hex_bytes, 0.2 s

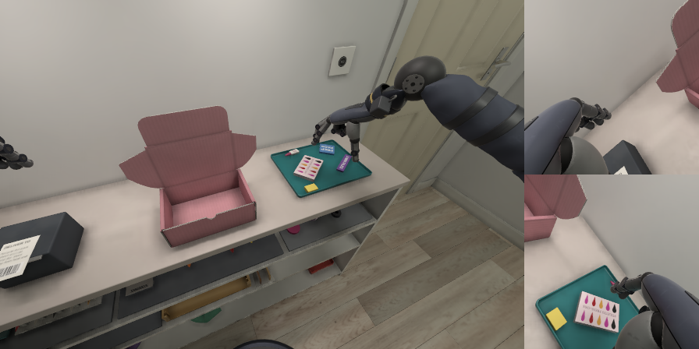R 196 311 439, 0 100 -1, -72 0 70, 96, tips 15 -12 123, 24 105 124, 6 106 125, -10 40 67, -22 39 62. L -392 210 202, 0 100 0, 25 0 -97, 96, tips 15 12 123, 21 -106 124, 4 -106 125, -13 -107 122, -28 -104 102. Base. Head -5 43. Camera 1274, 0 68 73, 100 0 0

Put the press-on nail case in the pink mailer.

7BD8AE8C37ED7EB75608880283180C80979680E7FF7C080080080080080E80C7ED800800800800800800000800800800800800800800800800800800800800800800800800800800800
